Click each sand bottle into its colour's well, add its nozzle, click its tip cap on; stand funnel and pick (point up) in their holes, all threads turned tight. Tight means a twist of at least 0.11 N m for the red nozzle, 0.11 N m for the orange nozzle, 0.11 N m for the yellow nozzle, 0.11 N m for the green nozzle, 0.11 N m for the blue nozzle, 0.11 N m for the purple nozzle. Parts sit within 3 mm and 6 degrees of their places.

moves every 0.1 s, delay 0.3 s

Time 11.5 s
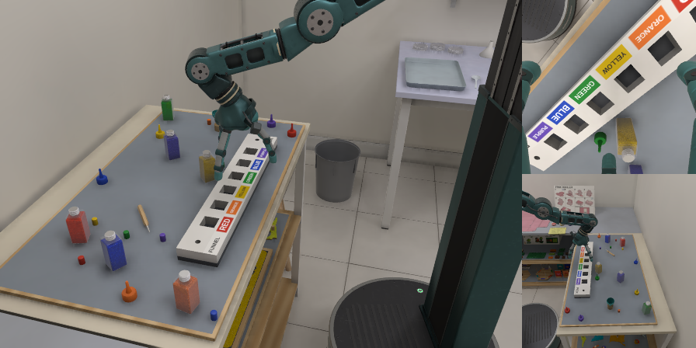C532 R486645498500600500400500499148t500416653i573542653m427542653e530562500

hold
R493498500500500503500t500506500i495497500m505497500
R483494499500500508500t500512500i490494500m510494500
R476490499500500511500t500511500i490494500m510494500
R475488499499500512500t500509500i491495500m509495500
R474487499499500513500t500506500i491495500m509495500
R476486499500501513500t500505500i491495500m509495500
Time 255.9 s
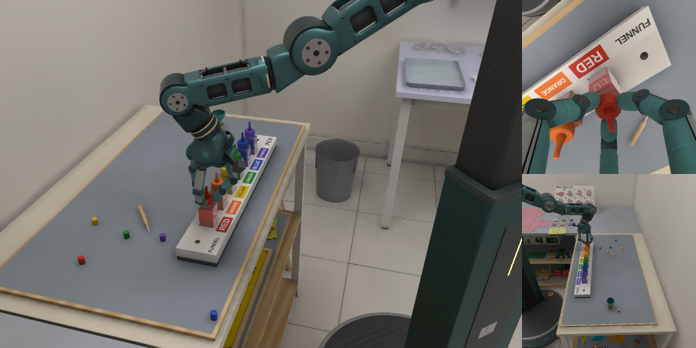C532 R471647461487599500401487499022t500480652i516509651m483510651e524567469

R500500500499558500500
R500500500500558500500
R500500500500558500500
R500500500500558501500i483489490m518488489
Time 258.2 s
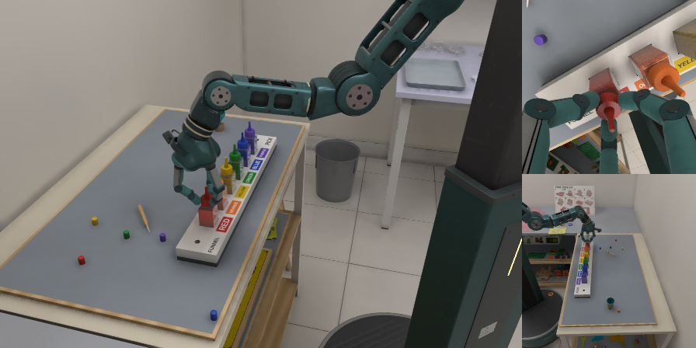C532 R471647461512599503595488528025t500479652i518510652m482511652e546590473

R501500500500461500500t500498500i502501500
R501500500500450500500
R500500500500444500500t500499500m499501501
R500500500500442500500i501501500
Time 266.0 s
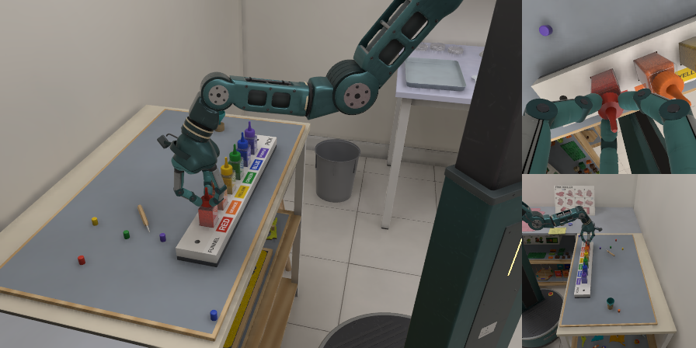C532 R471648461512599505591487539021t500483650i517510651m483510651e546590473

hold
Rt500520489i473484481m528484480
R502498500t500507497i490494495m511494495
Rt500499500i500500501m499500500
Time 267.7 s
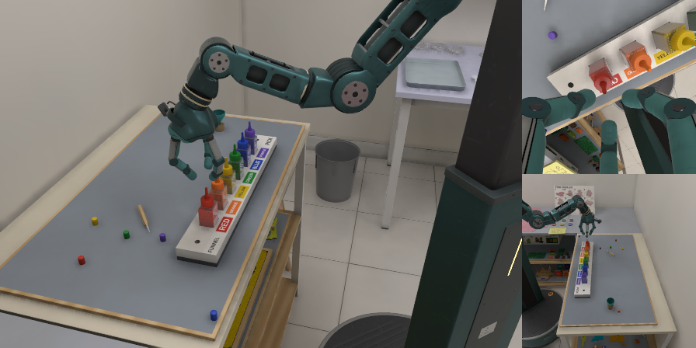C532 R471631462512599505595487530034t500474652i522513653m478513652e544589473

B503500524
R500500499 B504500538
B505500550
R500500498 B506500560
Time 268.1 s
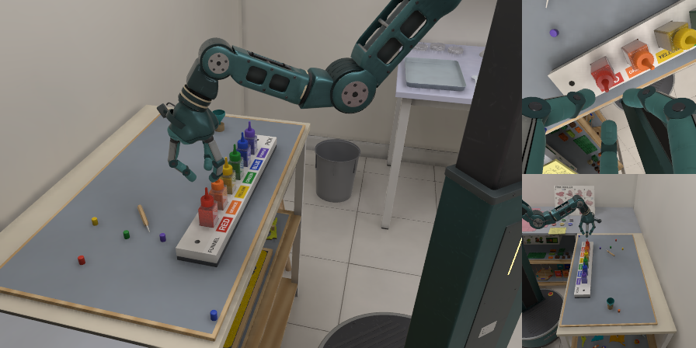C532 R471631458512599505594487533035t500474652i522513653m478513652e543589471

B507500568
B508501574
R500500500 B508501579
B508501580
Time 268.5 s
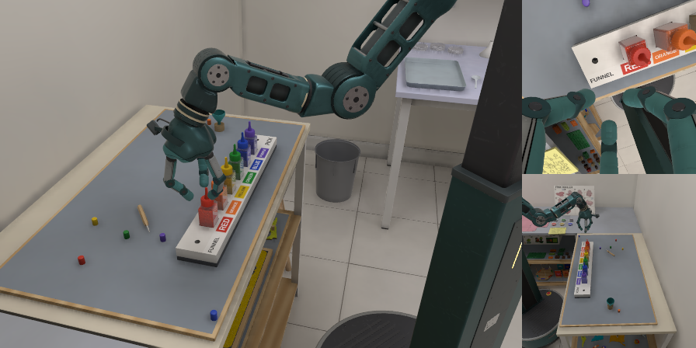C532 R472631438511599507587487548035t500474652i522513653m478513652e541588463

B508501579
B508501576
B507501572
B506501565
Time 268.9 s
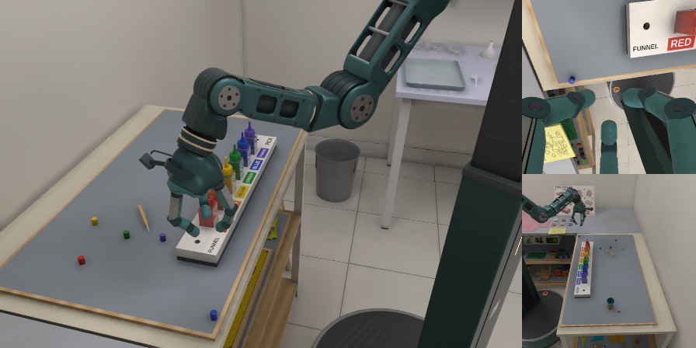C532 R480631409508599510572487568035t500474652i522513653m478513652e541588452

B505501556
B504501544
R500500501 B503501533
B502500520
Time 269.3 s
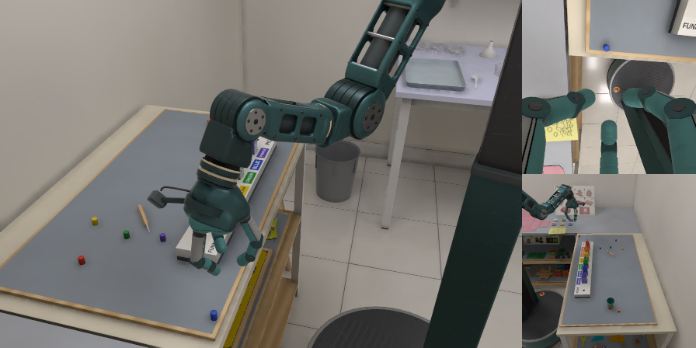C532 R489631392507599511560487579035t500474652i522513653m478513652e542588443

R499500501 B503500510
R499499501 B512501508
B527501516
R498500501500500500500 B540501520
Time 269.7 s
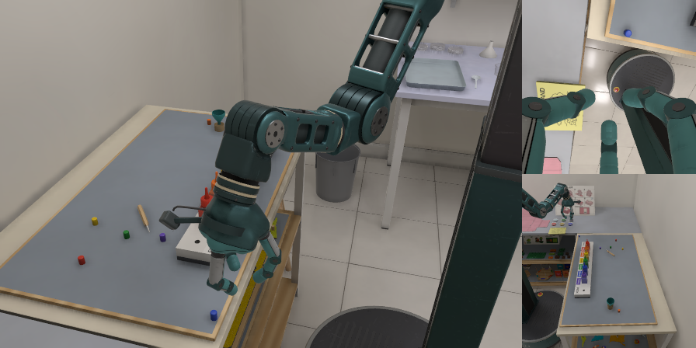C532 R493631385506599512554487583035t500474652i522513653m478513652e543588440

B543501519
B534500516
B517500507
hold
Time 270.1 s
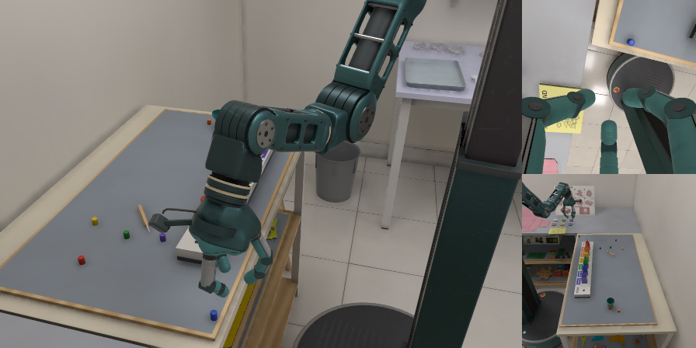C532 R486631385505599512549487586035t500474652i522513653m478513652e532588442

hold
hold
hold
hold
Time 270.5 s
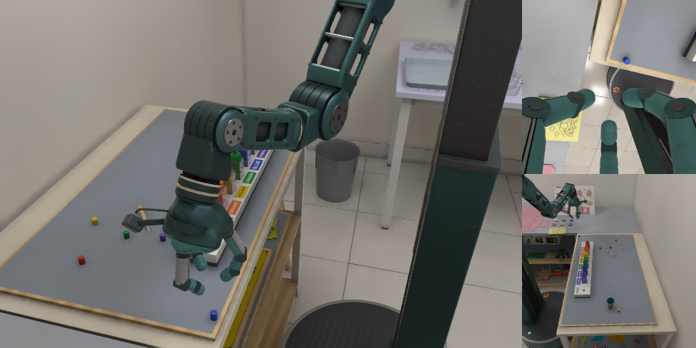C532 R483631385505599512549487586035t500474652i522513653m478513652e528588443

hold
hold
hold
hold
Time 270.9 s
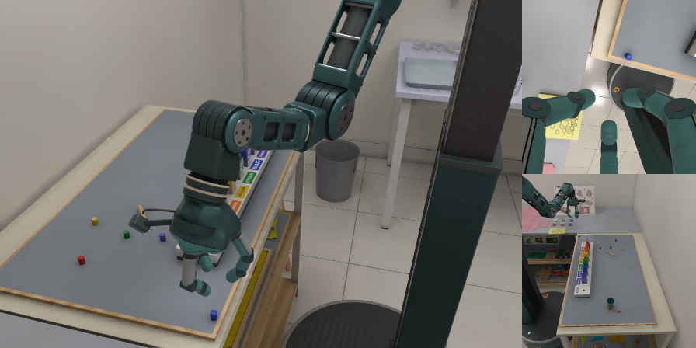C532 R482631385505599512548487587035t500474652i522513653m478513652e528588443

hold
R496509504499499500500t500501500i499499499
R495520509498497500500t500509497i488493495m511494496
R494535516496496501500t500502500i498499500m501499500
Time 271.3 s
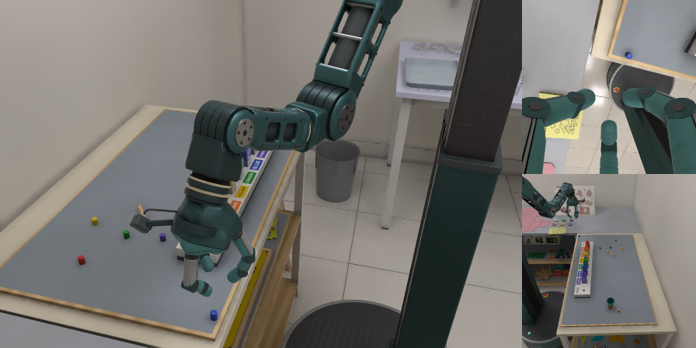C532 R483631385505599512548487587035t500474652i522513653m478513652e528588443

R494544522494496502500t500507498i491495497m508495497
R495550527493496502500t500517492i480489488m520489488
R496549527493497502500t500498501i503502502m498501502
R498540520495499502500i509505504
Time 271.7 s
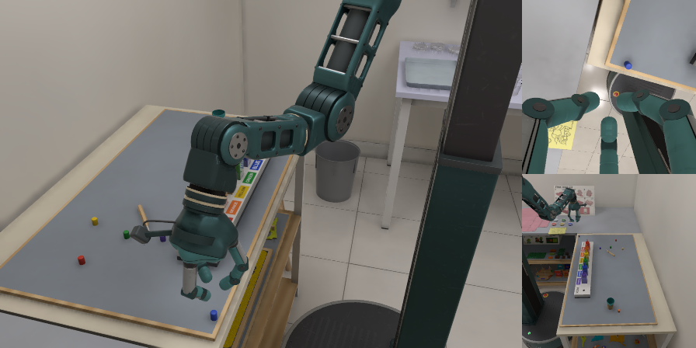C532 R480644391503600507544492589023t500479651i516509651m483510651e531593450

R499527511497500502500
R500514503
R500505501
hold
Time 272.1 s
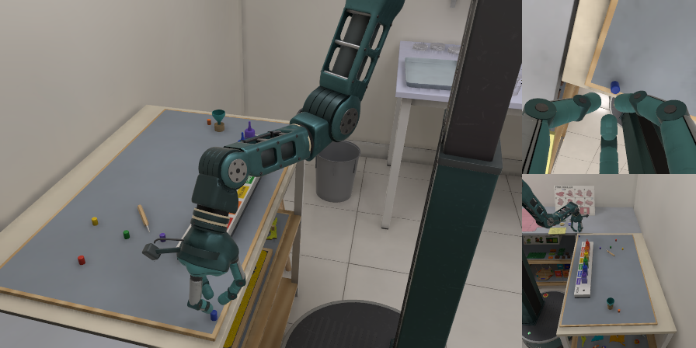C532 R479660399501600500542500591024t500478652i517510652m483510652e535598459

hold
R499503503t500502500i499499500m501499500
R498506505t500503499i497498499m505497498
R498512504t500502500i499499500m501499500
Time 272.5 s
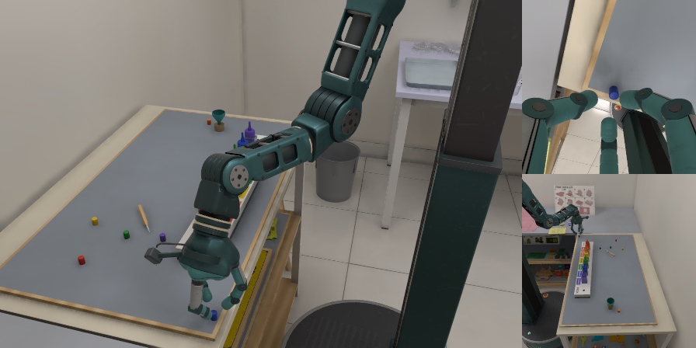C532 R479661399500600500542500591028t500477652i519511652m481511653e535598460

R499515501t500502499i497498499m504498498
R500514500t500500501i500500501m499501501
R500510500
R500505500i501501501
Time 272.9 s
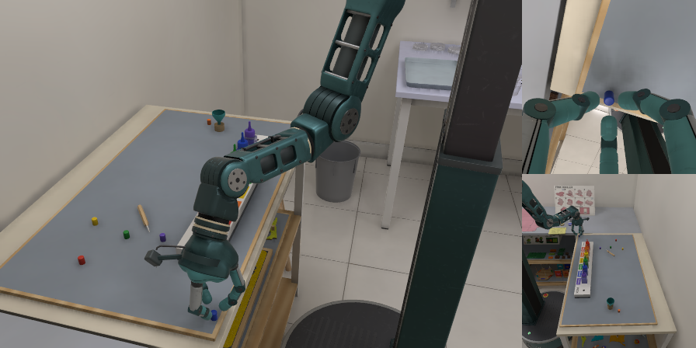C532 R479666400500600500542500591023t500480652i517510652m484509652e535598460

R500502500
hold
hold
Rt500504500i497499500m503498500
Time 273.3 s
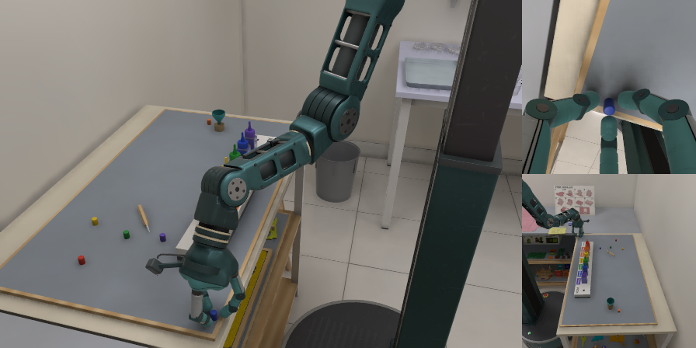C532 R479669400500600500542500591024t500480653i517510653m483510653e534598459

R500501500t500506500i496497500m505497500
Rt500506500
Rt500506500i495497500m505497500
Rt500506500i495497500m505497500
Rt500506500i495497500m505497500
Rt500503498i497498498m504498498
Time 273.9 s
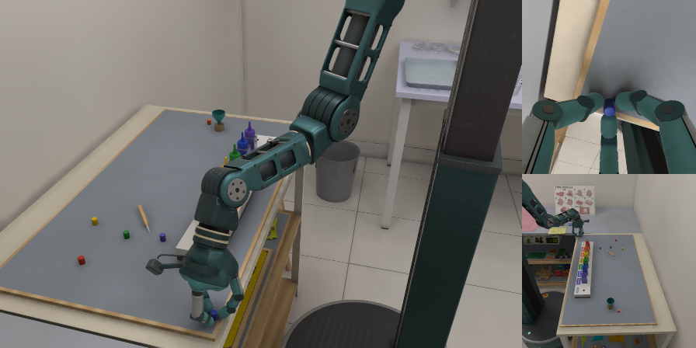C532 R479669400500600500542500591014t500485653i514508653m487507653e534598459

R500499500t500506496i493496495m508496495
R500491500t500507495i491495494m510494493
R498482502m509495494
R487475514500504500500
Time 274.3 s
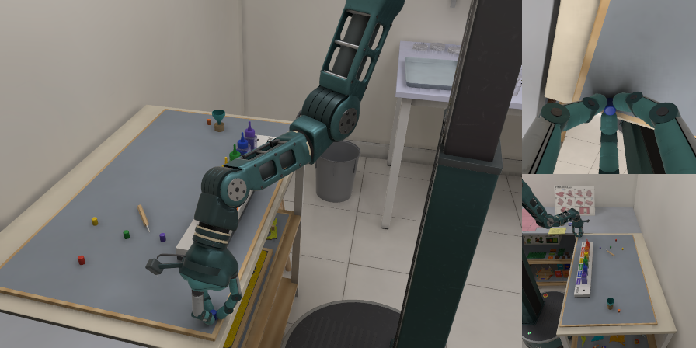C532 R479669400500600500542500591009t500488654i512507653m489507654e534598459

R476474529500509500500
R469476540499512500500m508495496
R468480545499512500500
R469483548500513499500
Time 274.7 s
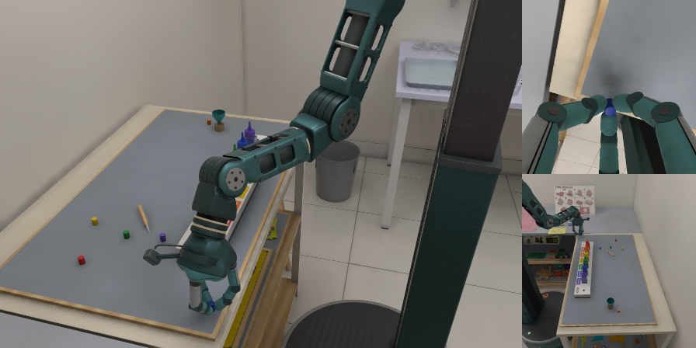C532 R475661404500600500545500589008t500488652i512507652m489506652e534598462

R472484550501513500500
R476484551501513500500
R480485553500513500500
R485486555500513500500
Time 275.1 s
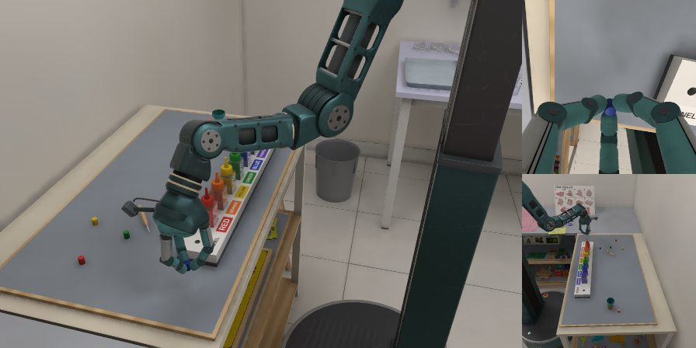C532 R463653422501600498561501580008t500488652i512507652m489506652e531599468

R489487557501513500500
R493487557501514500500
R497488557501514500500
R502489557501514501500
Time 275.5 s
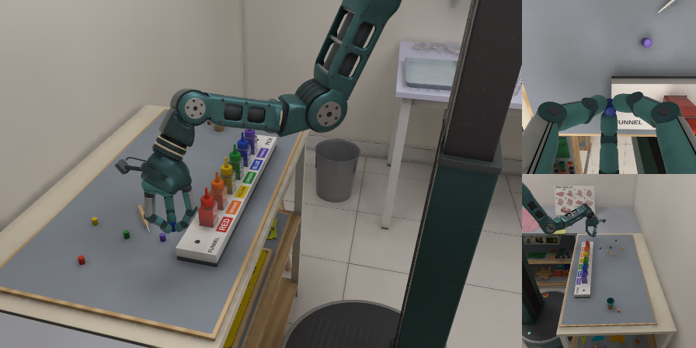C532 R455647445500600498574501567008t500488652i512507652m489506652e531600476

R506488557501514501500
R511488557501514500500
R514489556501514500500
R519490554501514500500
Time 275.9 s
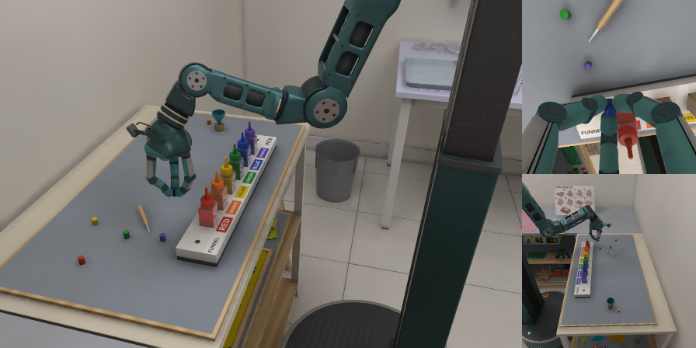C532 R455641471499600499587502548008t500488652i512507652m489506652e534601482

R523489553501514500500
R527489551501515499500
R530489549501515499500
R534489546501516499500
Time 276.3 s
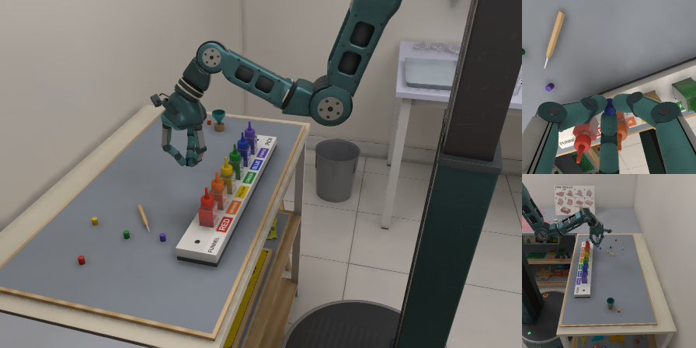C532 R462636494498600499595502530008t500488652i512507652m489506652e540603487

R537489544501516500500
R541491540501516500500
R540495535502515499500
R527505522502510499500
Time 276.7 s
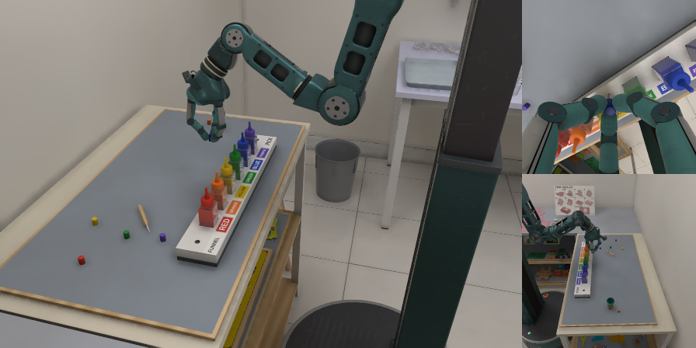C532 R474632512499600500599501510008t500488652i512507652m489506652e547604489

R512514509501504499500
R502513501
hold
hold
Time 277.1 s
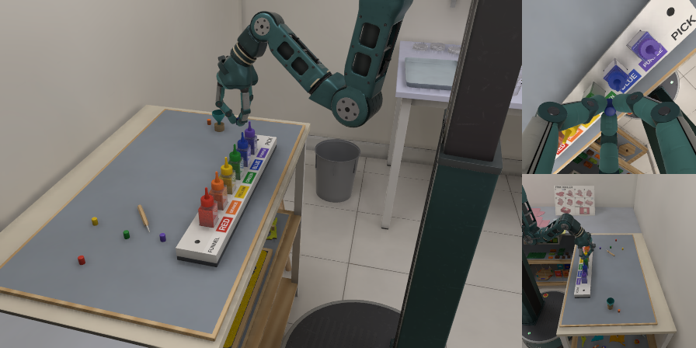C532 R487632524499600501600502493008t500489652i512507652m489506652e554605487

hold
R501503502499501499500
R501505504
R501506504499501499500
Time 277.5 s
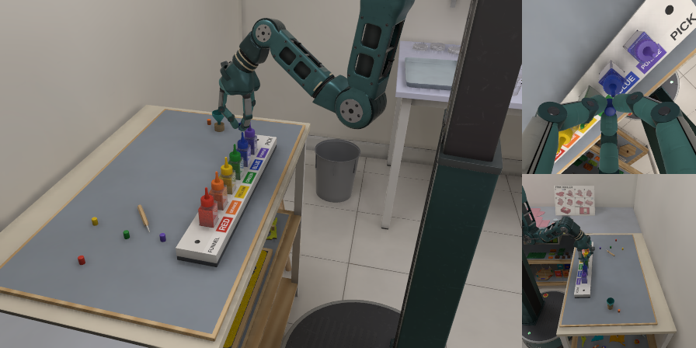C532 R487634524499600501600501493008t500489652i512507652m489506652e554605487

R500504502
R500506500
R500508499
R501507499
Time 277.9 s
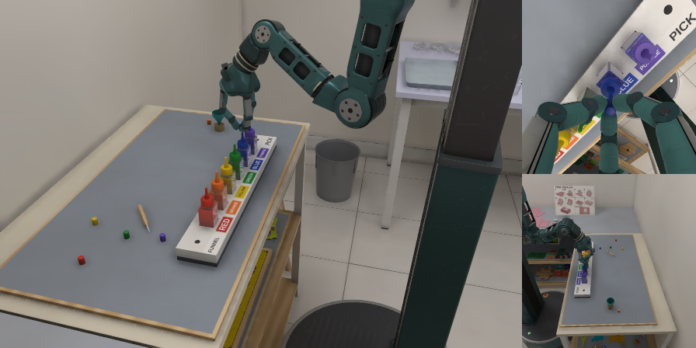C532 R488637525501600500600499492008t500489652i512507652m489506652e554605487

R500503500
hold
hold
R500505500t500508496i488494493m512494493
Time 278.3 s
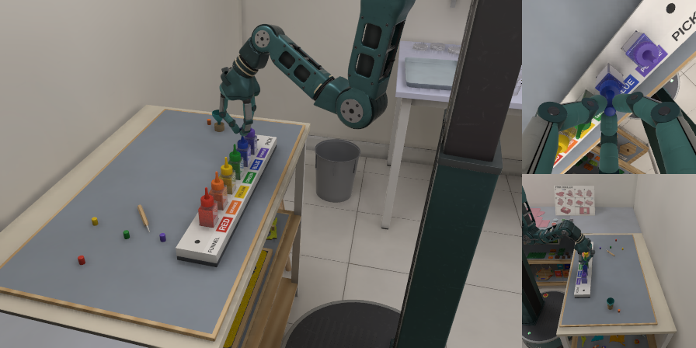C532 R488639525501600500600499492008t500489652i512507652m489506653e555605487

R500510500t500516491i478488485m522488485
R500513500t500524485i469483475m531483475
R500513500t500524485m531483475
R499514500m531483475
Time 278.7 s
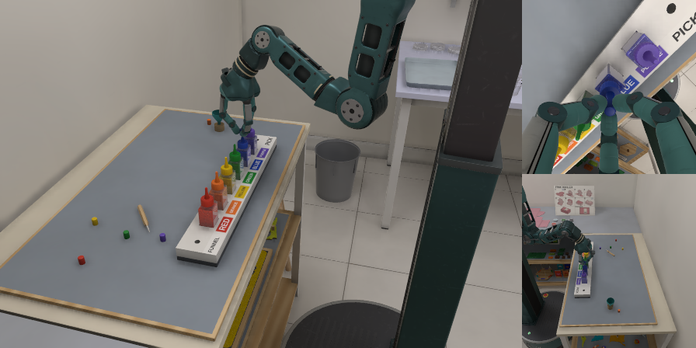C532 R488640525501600500600499492008t500489652i511506652m489506652e555605486

R499514499t500524485
hold
hold
R500508499
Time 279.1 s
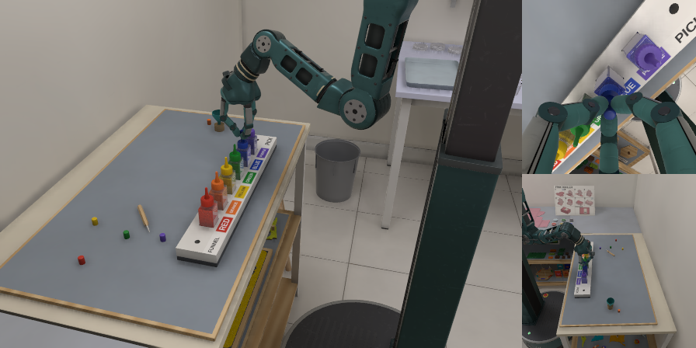C532 R488642525499600501600501491005t500491651i510506650m489506651e555605486

R500504499
R500501499
R500499499
R500499499
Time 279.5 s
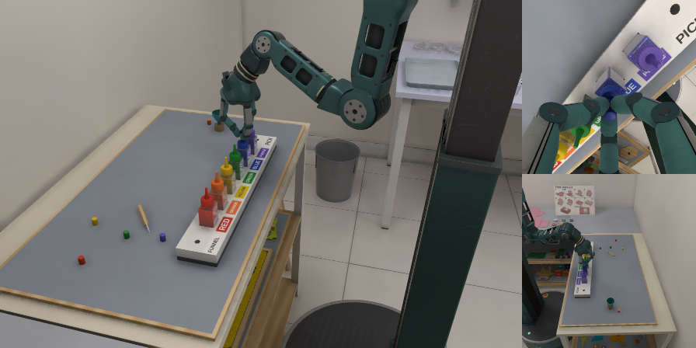C532 R488641525500600501600500492005t500491651i510506650m489506651e555605486

hold
hold
R500498499
R500497499
hold
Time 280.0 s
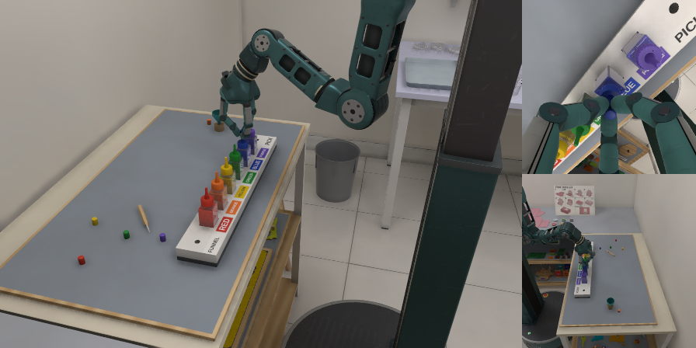C532 R488641525501600500600499492005t500491651i510506651m489506652e555605486

hold
R500498499t500512493i484491490m517490490
R500499499t500500499i499500500m501500500
Rt500499500i501500500m499500500
R500497499t500499500i501501500m499501500
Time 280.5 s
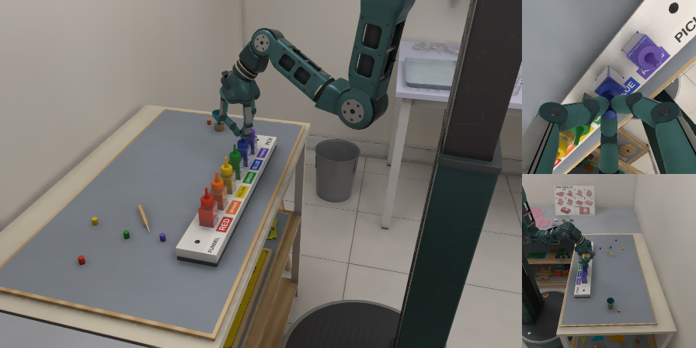C532 R488641525501600500600499492006t500491651i510506651m489506652e555605486

R499489499t500499500i501500499m499501499
R496480497500499500500t500498499i501501499m498501499
R478481485499494500500t500491500i507504499m494504500
R458488470499489500500t500491501i507504501
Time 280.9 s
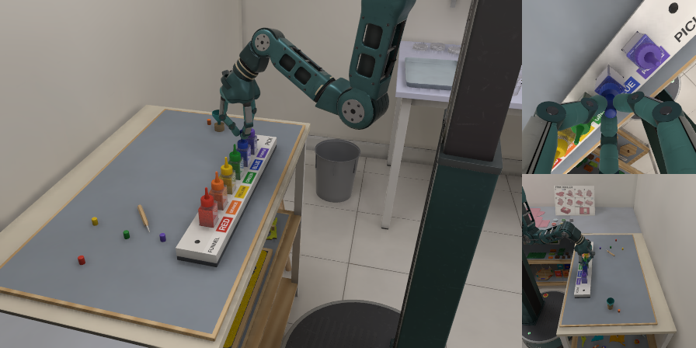C532 R488640525501600500600499492011t500488652i513508652m487507653e555605487

R448500459499487500500t500492501i505503501m495503501
R448509454499487500500
R452517451498488500500
R457520448499489501500
